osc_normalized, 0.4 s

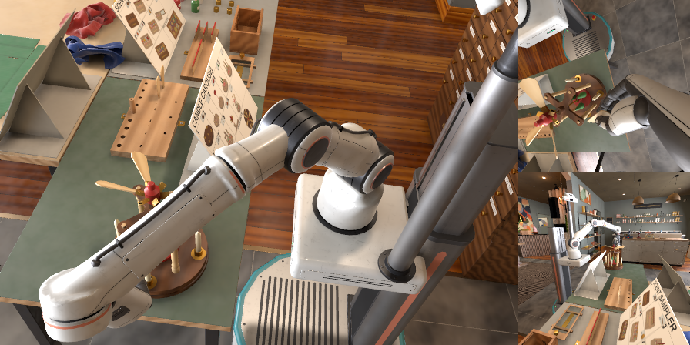R 543 307 242, 43 -81 -41, -47 19 -86, 0, tips 23 58 176, 31 80 177, 6 77 175, -14 57 94, -30 56 85. Base. Camera 286 770 1059, 1 -68 -74, -99 -10 9

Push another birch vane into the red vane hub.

[-0.397, -0.033, 0.110, -0.344, 0.118, 0.264, 1.00, 0.000, 0.000, 0.000, 0.000, 0.000, 0.000, 0.000, 0.000, 0.000, 0.000, 0.000, 0.000, 0.000, 0.000, 0.000, 0.000, 0.000, 0.000]
